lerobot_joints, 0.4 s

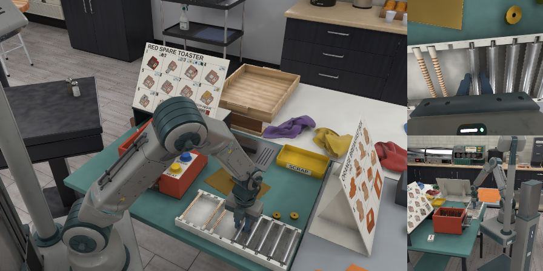R joints 20 34 25 117 -25 34 -18, 508 6 32, 0 0 -100, 65 -76 0, 23. Torso joints 439. Base. Camera 136 -634 913, 28 77 -58, 94 -35 0
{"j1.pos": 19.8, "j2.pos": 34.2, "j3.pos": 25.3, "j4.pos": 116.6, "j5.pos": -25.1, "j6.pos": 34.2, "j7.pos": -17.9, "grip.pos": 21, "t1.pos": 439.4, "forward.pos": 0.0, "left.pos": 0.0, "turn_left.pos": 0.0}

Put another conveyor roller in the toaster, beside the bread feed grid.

{"j1.pos": 22.6, "j2.pos": 28.4, "j3.pos": 31.5, "j4.pos": 117.5, "j5.pos": -20.9, "j6.pos": 40.7, "j7.pos": -23.6, "grip.pos": 13, "t1.pos": 439.7, "forward.pos": 0.0, "left.pos": 0.0, "turn_left.pos": 0.0}
